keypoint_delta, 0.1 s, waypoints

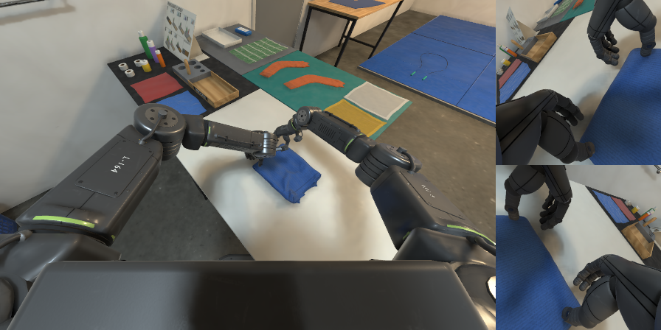R 150 588 494, 12 99 -7, -86 14 49, 34, tips 13 16 104, 17 63 105, 3 63 105, -11 63 102, -23 65 92. L 41 587 404, 5 99 -13, 35 -14 -93, 34, tips 12 -16 104, 18 -63 106, 3 -63 105, -11 -64 102, -23 -65 92. Base. Head 0 57. Camera 627, 0 84 55, 100 0 0

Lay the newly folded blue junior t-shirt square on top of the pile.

R500520499501500500493499504t500500500i500501500m500501500r500499500l500500500 L500520500499500500499500501t500500500i500500500m500499500r500500500l500500500 B500500500 E498500
